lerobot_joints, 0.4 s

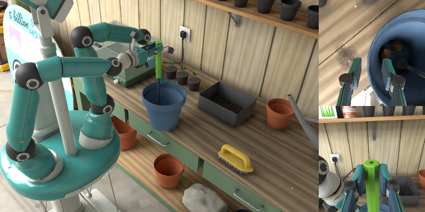R joints -70 31 93 122 23 49, 218 390 1337, -1 100 1, 100 1 0, 23. L joints 79 -33 124 11 51 143, 144 499 1106, 26 27 -93, 75 -66 1, 34. Torso joints 537. Camera 1077 -462 1938, -56 57 -60, 71 70 0
{"right_j1.pos": -69.6, "right_j2.pos": 30.6, "right_j3.pos": 93.0, "right_j4.pos": 121.7, "right_j5.pos": 23.1, "right_j6.pos": 48.9, "right_grip.pos": 24, "left_j1.pos": 79.4, "left_j2.pos": -32.6, "left_j3.pos": 123.6, "left_j4.pos": 10.8, "left_j5.pos": 51.3, "left_j6.pos": 142.8, "left_grip.pos": 36, "t1.pos": 537.1}

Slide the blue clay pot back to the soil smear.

{"right_j1.pos": -69.6, "right_j2.pos": 30.6, "right_j3.pos": 93.1, "right_j4.pos": 121.6, "right_j5.pos": 23.0, "right_j6.pos": 48.9, "right_grip.pos": 13, "left_j1.pos": 80.0, "left_j2.pos": -30.4, "left_j3.pos": 128.1, "left_j4.pos": 12.6, "left_j5.pos": 45.0, "left_j6.pos": 139.6, "left_grip.pos": 35, "t1.pos": 537.2}
